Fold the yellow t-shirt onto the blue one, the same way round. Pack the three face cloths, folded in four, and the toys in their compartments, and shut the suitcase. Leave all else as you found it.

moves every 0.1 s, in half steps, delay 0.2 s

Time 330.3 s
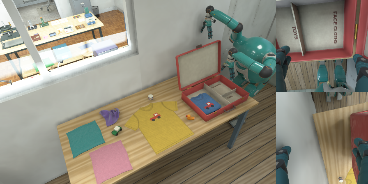C542 R647725693501600500532500405126t500425646i512574647m488574647e707701666 L683785608500600500468500595126t500575645i512426647m488426647e724739547

hold
B495501500
B484503500
B469506500
B456509500
B449511500
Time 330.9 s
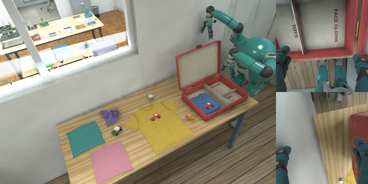C542 R650725694501600500532500405126t500425646i512574647m488574647e710701667 L686786608501600500468500595126t500575645i512426647m488426647e726739547

B447511501
B451510501
B461509500
B474506500
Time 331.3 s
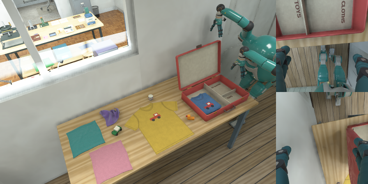C542 R675724696501600500532500405126t500425646i512574647m488574647e731701669 L710785611500600500468500595126t500575645i512426647m488426647e748739550

B489502500
B499500499
B502501498
B501503498
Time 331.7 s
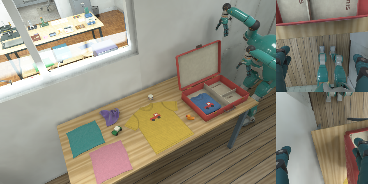C542 R685724698500600500532500405126t500425646i512574647m488574647e744701671 L721785612500600500468500595126t500575645i512426647m488426647e761739551

B499505497
B498507495
B498508494
B498509493
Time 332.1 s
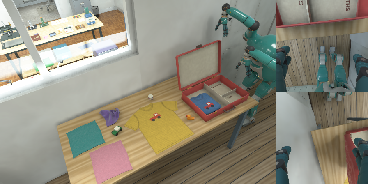C542 R685724697501600500531500405126t500425646i512574647m488574647e744701670 L720785612500600500468500595126t500575645i512426647m488426647e760739550

B498510492
B498511491
B497513490
B497514489
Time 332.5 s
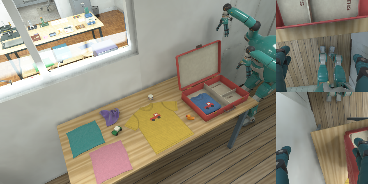C542 R687725696501600500529500404126t500425646i512574647m488574647e746701668 L720785610500600500471500596126t500575645i512426647m488426647e759739548

B497515488
B497517487
B497518486
B497519485
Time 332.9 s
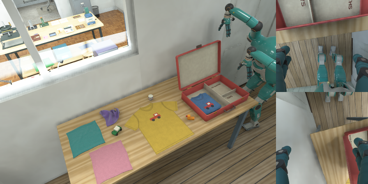C542 R691725695501600500526500403126t500425646i512574647m488574647e749701665 L721785608500600500474500597126t500575645i512426647m488426647e758739544

B496521484
B496522483
B496523482
B496524481
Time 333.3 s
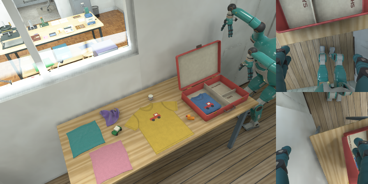C542 R697725693501600500521500402126t500425646i512574647m488574647e753701660 L722785604500600500479500598126t500575645i512426647m488426647e756739539

B496525480
B496526480
B495527479
B495528478
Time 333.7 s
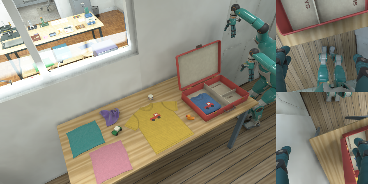C542 R703725690501600500515500401126t500425646i512574647m488574647e757701654 L723785599500600500485500599126t500575645i512426647m488426647e753739533

B495529477
B495530476
B495531475
B494532475
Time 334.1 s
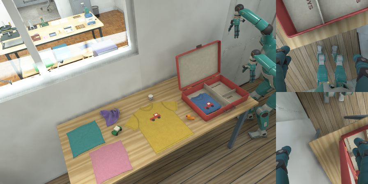C542 R710725686501600500508500400126t500425646i512574647m488574647e761701646 L724785594500600500491500600126t500575645i512426647m488426647e750739526

B494533474
B494534474
B495535473
B495535472
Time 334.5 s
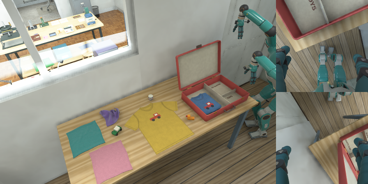C542 R718725680501600500500500400126t500425646i512574647m488574647e766701637 L725785588500600500499500600126t500575645i512426647m488426647e745739518

B494536472
B494536472
B494537471
B494537470
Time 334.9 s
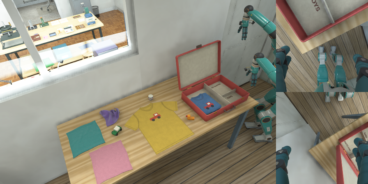C542 R726725674501600499492499400126t500425646i512574647m488574647e770701627 L725785581500600500508500600126t500575645i512426647m488426647e739739510

B493538470
B493539470
B494539470
B494539469
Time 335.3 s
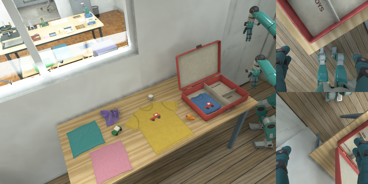C542 R734725666501600499483500402126t500425646i512574647m488574647e773701615 L724785574500600500517500599126t500575645i512426647m488426647e732739502

B494540469
B493540469
B493540468
B493540468
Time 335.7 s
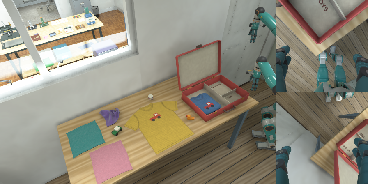C542 R742725658500600499473499404126t500425646i512574647m488574647e776701603 L723785567500600500527500596126t500575645i512426647m488426647e723739494

B494541468
B494541469
B493541469
B493540468
